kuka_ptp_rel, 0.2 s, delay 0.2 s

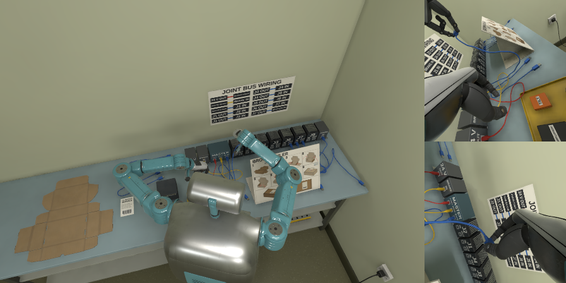R joints 87 13 -59 91 46 -91 11, 570 -30 334, 30 -30 -91, 71 70 1, 3, tips 19 33 124, 16 58 126, 7 45 63. L joints 86 66 -85 134 70 -56 25, 391 172 193, 0 0 -100, -68 73 0, 15, tips 15 -26 124, 15 -68 125, 6 -43 74. Torso joints 353. Base. Camera -364 -145 1492, 60 19 -78, 24 -97 -5

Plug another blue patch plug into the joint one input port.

R: GRIP(0.0)
R: SET_thumb({thumb_x -2.1, thumb_y -0.2, thumb_z -0.2})
L: GRIP(14.8)
